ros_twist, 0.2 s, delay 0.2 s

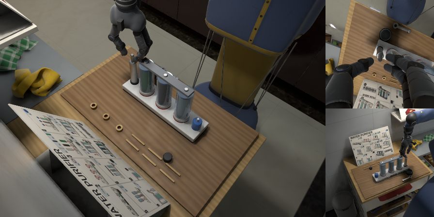R 617 -218 193, 0 1 -100, -24 97 1, 29, tips 0 -28 177, 15 25 178, -15 22 178. Camera 1069 230 760, -48 -32 -82, -60 80 4

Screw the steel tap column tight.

twist: {linear: {x: -0.002, y: 0.001, z: 0.001}, angular: {x: 0.01, y: -0.02, z: 1.78}}
gripper: {position: 0.029}
thumb: {thumb_x: 0.000, thumb_y: 0.000, thumb_z: 0.000}
index: {index_x: 0.000, index_y: 0.000, index_z: 0.000}
middle: {middle_x: 0.000, middle_y: 0.005, middle_z: 0.001}
